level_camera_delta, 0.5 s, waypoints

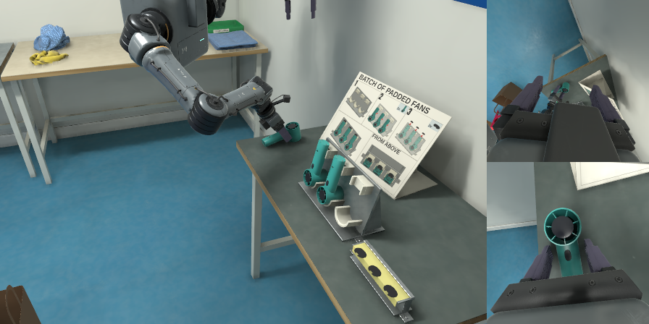R 157 751 1334, 53 83 19, 37 -2 -93, 62. L 238 381 1676, 7 98 -16, 93 -13 -35, 94. Base. Camera 788, 0 55 83, 100 0 0

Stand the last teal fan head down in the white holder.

R501502500500500500463 L500500500 B500500500
